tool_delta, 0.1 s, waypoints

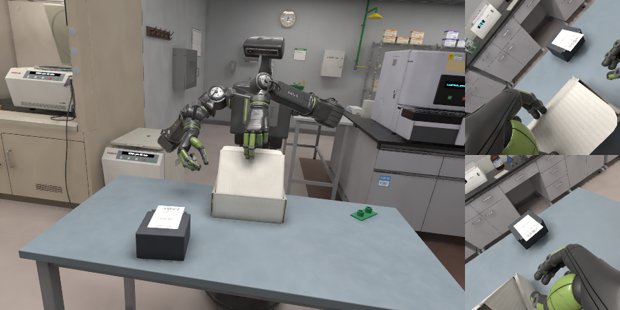R -82 345 924, 66 58 -48, -72 31 -63, 17, tips 15 31 124, 23 62 126, 6 63 125, -10 40 66, -21 39 59. L 86 286 924, 11 99 13, 23 -15 96, 61, tips 15 -9 124, 24 -85 125, 6 -85 125, -10 -40 66, -22 -39 59. Base. Camera 1342, 2 31 95, 100 -7 0

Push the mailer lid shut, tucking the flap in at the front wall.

R509507506502494492499t500501500i500498500m500500500r500500500l501500499 L499501503503499499501t499500500i500500500m500500500r500500500l500500499 B500500500
